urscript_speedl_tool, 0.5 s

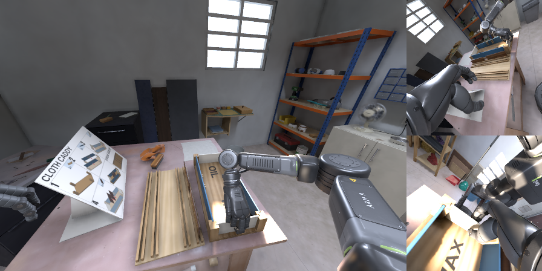R 126 485 291, -4 100 -7, 19 -6 -98, 14, tips 15 32 125, 23 61 125, 6 61 126, -10 41 63, -21 39 57. L -361 267 145, 14 98 16, -62 21 -75, 54, tips 15 -12 124, 24 -81 125, 6 -81 125, -10 -40 66, -21 -39 60. Base. Head -23 24. Camera 541, 1 44 90, 100 -1 0

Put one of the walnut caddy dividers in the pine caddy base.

speedl(in_tool([-0.028, -0.033, -0.098, 0.01, 0.00, 0.22]), a=5) # right
rq_move(202) # right
set_thumb([0.000, -0.004, 0.000]) # right
set_index([0.000, 0.003, 0.000]) # right
set_middle([0.000, 0.003, 0.000]) # right
set_ring([0.000, -0.001, 0.005]) # right
set_little([-0.001, 0.000, 0.002]) # right
speedl(in_tool([0.001, 0.000, 0.000, 0.00, 0.00, 0.00]), a=5) # left
rq_move(111) # left
set_thumb([0.000, 0.000, 0.000]) # left
set_index([0.000, 0.000, 0.000]) # left
set_middle([0.000, 0.000, 0.000]) # left
set_ring([0.000, 0.000, 0.000]) # left
set_little([0.000, 0.000, 0.000]) # left
set_base([0.000, 0.000, 0.000])
set_head([0.00, 0.00])
